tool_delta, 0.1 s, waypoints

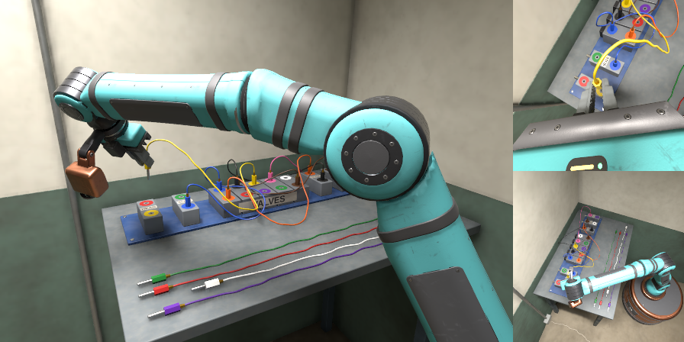R -275 247 800, 26 77 57, 91 0 -41, 14. Base. Camera 452, 0 32 95, 100 0 0

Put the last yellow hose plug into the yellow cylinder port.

R472493539500500500486 B500500501
